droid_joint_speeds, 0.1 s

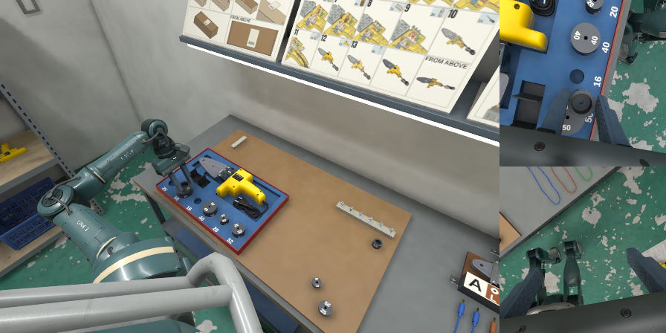R joints -16 135 41 96 -45 100 -147, 382 -292 1158, 0 0 -100, 0 -100 0, 110. L joints 97 122 -87 98 -72 99 -87, 196 574 919, 13 -32 -94, -92 -39 0, 34. Torso joints 310. Base. Camera 152 -43 1561, 30 64 -71, 89 -46 -4

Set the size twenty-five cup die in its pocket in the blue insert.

[0.00, 0.00, 0.00, 0.00, 0.00, 0.00, 0.00, 0.00, 0.00, -0.05, 0.05, -0.81, -0.14, 0.03, -0.03, 0.79, -0.001, 0.000, 0.000, 0.00]
